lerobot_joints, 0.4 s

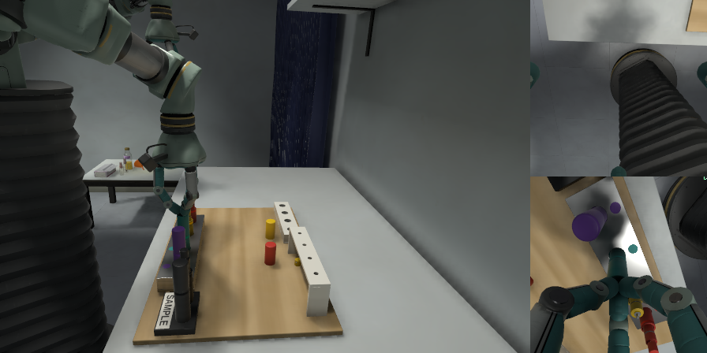R joints 6 95 -28 123 105 -81 -38, 301 -468 132, 0 1 -100, -7 100 1, 2, tips 0 -9 146, 8 4 146, -8 5 146. L joints 106 10 -85 92 -114 119 -46, 452 -25 361, 0 0 -100, 0 -100 0, 142, tips 0 82 147, 71 -41 147, -71 -41 147. Torso joints 480. Base. Camera 76 -1011 400, 58 74 -33, 79 -61 4
{"right_j1.pos": 5.6, "right_j2.pos": 95.1, "right_j3.pos": -27.8, "right_j4.pos": 122.8, "right_j5.pos": 105.1, "right_j6.pos": -80.8, "right_j7.pos": -38.1, "right_grip.pos": 1, "right_thumb_x.pos": 0.0, "right_thumb_y.pos": -8.7, "right_thumb_z.pos": 146.3, "right_index_x.pos": 7.7, "right_index_y.pos": 4.3, "right_index_z.pos": 146.4, "right_middle_x.pos": -8.0, "right_middle_y.pos": 4.7, "right_middle_z.pos": 146.3, "left_j1.pos": 106.1, "left_j2.pos": 9.6, "left_j3.pos": -85.3, "left_j4.pos": 92.1, "left_j5.pos": -114.2, "left_j6.pos": 119.1, "left_j7.pos": -46.3, "left_grip.pos": 100, "left_thumb_x.pos": 0.0, "left_thumb_y.pos": 82.0, "left_thumb_z.pos": 146.6, "left_index_x.pos": 71.1, "left_index_y.pos": -41.1, "left_index_z.pos": 146.5, "left_middle_x.pos": -71.1, "left_middle_y.pos": -41.1, "left_middle_z.pos": 146.5, "t1.pos": 479.9, "forward.pos": 0.0, "left.pos": 0.0, "turn_left.pos": 0.0}

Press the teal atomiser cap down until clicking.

{"right_j1.pos": 5.9, "right_j2.pos": 95.8, "right_j3.pos": -27.3, "right_j4.pos": 123.1, "right_j5.pos": 106.2, "right_j6.pos": -81.3, "right_j7.pos": -38.1, "right_grip.pos": 28, "right_thumb_x.pos": 0.0, "right_thumb_y.pos": -31.3, "right_thumb_z.pos": 146.2, "right_index_x.pos": 24.5, "right_index_y.pos": 14.7, "right_index_z.pos": 146.7, "right_middle_x.pos": -22.3, "right_middle_y.pos": 12.9, "right_middle_z.pos": 146.3, "left_j1.pos": 106.0, "left_j2.pos": 9.7, "left_j3.pos": -85.3, "left_j4.pos": 92.1, "left_j5.pos": -114.2, "left_j6.pos": 119.0, "left_j7.pos": -46.2, "left_grip.pos": 100, "left_thumb_x.pos": 0.0, "left_thumb_y.pos": 82.0, "left_thumb_z.pos": 146.6, "left_index_x.pos": 71.1, "left_index_y.pos": -41.1, "left_index_z.pos": 146.5, "left_middle_x.pos": -71.1, "left_middle_y.pos": -41.1, "left_middle_z.pos": 146.5, "t1.pos": 479.9, "forward.pos": -0.1, "left.pos": -0.1, "turn_left.pos": 0.0}
